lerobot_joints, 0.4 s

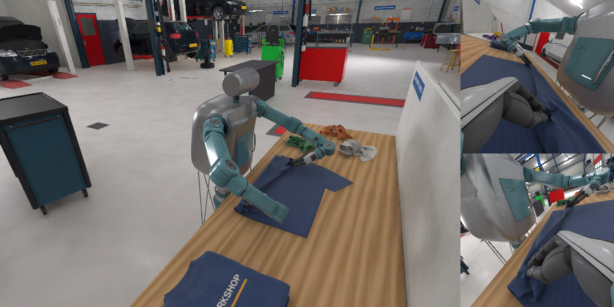R joints 86 55 -117 79 147 -91 -63, 296 -295 843, -87 0 -50, 0 100 0, 0, tips 14 34 125, 22 48 125, 3 51 126. L joints 67 28 -71 59 126 -103 -39, 391 151 863, -87 1 -50, 0 100 0, 0, tips 16 -36 125, 21 -50 126, 6 -50 125. Torso joints 263. Base. Camera 700 -1220 1623, -42 78 -45, 89 46 -3
{"right_j1.pos": 86.1, "right_j2.pos": 54.5, "right_j3.pos": -117.4, "right_j4.pos": 78.8, "right_j5.pos": 147.3, "right_j6.pos": -91.2, "right_j7.pos": -63.1, "right_grip.pos": 0, "right_thumb_x.pos": 14.0, "right_thumb_y.pos": 33.8, "right_thumb_z.pos": 125.1, "right_index_x.pos": 21.6, "right_index_y.pos": 47.6, "right_index_z.pos": 124.8, "right_middle_x.pos": 3.3, "right_middle_y.pos": 50.8, "right_middle_z.pos": 126.2, "left_j1.pos": 67.0, "left_j2.pos": 28.4, "left_j3.pos": -70.9, "left_j4.pos": 58.9, "left_j5.pos": 126.0, "left_j6.pos": -103.4, "left_j7.pos": -39.1, "left_grip.pos": 0, "left_thumb_x.pos": 15.7, "left_thumb_y.pos": -36.2, "left_thumb_z.pos": 124.8, "left_index_x.pos": 21.3, "left_index_y.pos": -50.1, "left_index_z.pos": 125.6, "left_middle_x.pos": 6.1, "left_middle_y.pos": -50.2, "left_middle_z.pos": 125.5, "t1.pos": 262.6, "forward.pos": 0.0, "left.pos": 0.0, "turn_left.pos": 0.0}

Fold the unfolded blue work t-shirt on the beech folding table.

{"right_j1.pos": 85.1, "right_j2.pos": 54.0, "right_j3.pos": -117.3, "right_j4.pos": 77.7, "right_j5.pos": 147.2, "right_j6.pos": -91.1, "right_j7.pos": -63.9, "right_grip.pos": 0, "right_thumb_x.pos": 19.8, "right_thumb_y.pos": 74.9, "right_thumb_z.pos": 104.1, "right_index_x.pos": 17.0, "right_index_y.pos": 22.8, "right_index_z.pos": 110.2, "right_middle_x.pos": 5.5, "right_middle_y.pos": 36.0, "right_middle_z.pos": 117.7, "left_j1.pos": 65.9, "left_j2.pos": 26.7, "left_j3.pos": -71.1, "left_j4.pos": 54.9, "left_j5.pos": 124.8, "left_j6.pos": -103.9, "left_j7.pos": -42.4, "left_grip.pos": 0, "left_thumb_x.pos": 20.4, "left_thumb_y.pos": -76.1, "left_thumb_z.pos": 103.7, "left_index_x.pos": 17.9, "left_index_y.pos": -22.9, "left_index_z.pos": 110.5, "left_middle_x.pos": 4.8, "left_middle_y.pos": -37.4, "left_middle_z.pos": 118.3, "t1.pos": 262.6, "forward.pos": 0.1, "left.pos": 0.0, "turn_left.pos": 0.0}
